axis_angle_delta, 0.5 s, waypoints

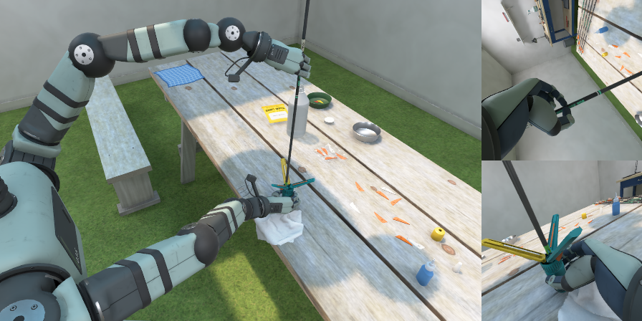R 717 74 811, 70 60 -39, 65 -76 0, 30, tips 12 16 105, 18 58 105, 3 59 105, -11 55 102. L 725 71 1228, 80 23 -56, -31 95 -5, 0, tips 15 -27 91, 17 -42 91, 5 -37 57, -9 -35 50. Camera 264 -516 1571, 33 69 -64, 89 -46 -3

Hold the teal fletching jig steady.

right position: 0.0 0.0 -0.2; rotation: -0.56 0.76 0.32 0.1; gripper: 1.6; thumb: -0.2 1.3 -0.2; index: 0.0 -0.6 -0.2; middle: 0.0 -0.3 -0.1; ring: 0.0 -0.2 -0.1
left position: 0.2 -0.1 -0.9; gripper: 0.0; thumb: 0.0 -0.3 -0.1; index: 0.0 0.4 -0.2; middle: 0.0 0.0 0.0; ring: 0.0 0.0 0.0
